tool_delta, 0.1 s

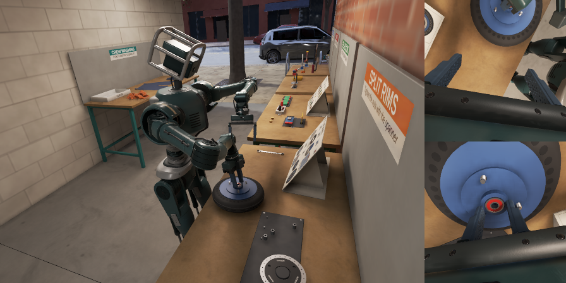R 71 657 967, 18 97 -15, 63 0 77, 38. L 114 520 1147, -6 92 -38, -99 0 15, 110. Base. Camera 749, -3 41 91, 100 8 0

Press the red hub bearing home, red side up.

R500500498500509500500 L500500500 B500500500
